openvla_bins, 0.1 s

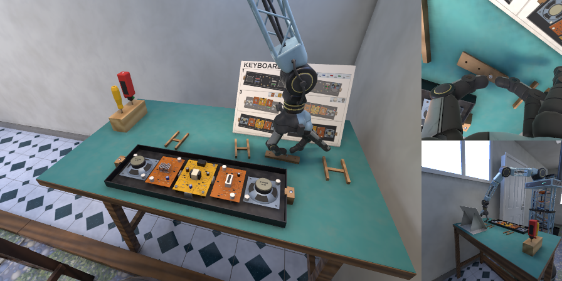R 276 42 746, 13 79 60, 98 -19 4, 12, tips 0 -19 158, 30 124 157, 0 16 161, -30 124 157. Base. Camera 523, -4 -80 -60

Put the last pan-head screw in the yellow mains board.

128 131 130 128 128 128 20 128 128 128 128 128 128 128 128 128 128 128 128 128 128 128
